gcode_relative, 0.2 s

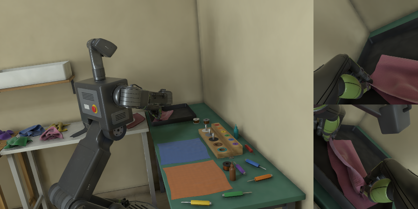R 488 115 35, 24 -5 -97, 92 -32 24, 0, tips 16 47 123, 22 54 127, 3 45 125, -13 47 122, -28 49 109. L 625 228 30, 27 -15 -95, -95 13 -29, 0, tips 12 -44 124, 22 -51 126, 2 -49 125, -13 -47 122, -28 -49 109. Base. Camera -694 -1220 663, 64 71 -29, 71 -69 -12

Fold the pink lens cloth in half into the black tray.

T1 G91 G1 X0.6 Y-0.2 Z2.0 A0.0 B0.0 C0.0 S0.5
T1 M100 (thumb) -4.9 -38.1 21.0
T1 M100 (index) 3.1 27.0 10.0
T1 M100 (middle) -1.8 22.7 5.8
T1 M100 (ring) 0.0 12.5 0.0
T1 M100 (little) -1.1 14.0 1.0
T2 G91 G1 X0.1 Y0.2 Z1.4
T2 M100 (thumb) -4.0 39.0 20.0
T2 M100 (index) 3.5 -30.9 12.6
T2 M100 (middle) -1.0 -21.1 5.0
T2 M100 (ring) 0.0 -14.0 1.0
T2 M100 (little) -2.0 -15.2 1.0
